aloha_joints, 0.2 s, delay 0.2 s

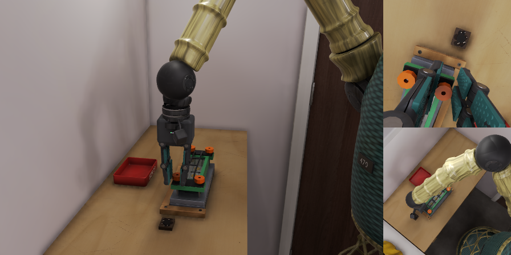R joints 148 6 24 118 -29 -37 -38, 628 -64 984, 1 1 -100, 98 -18 1, 25. Torso joints 607. Camera 631 663 1364, -5 -94 -34, -100 5 1
[2.577, 0.108, 0.416, 2.054, -0.514, -0.650, -0.666, 0.22, 0.607]

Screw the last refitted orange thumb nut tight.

[2.624, -0.055, 0.266, 2.027, -0.146, -0.600, -0.044, 0.20, 0.608]
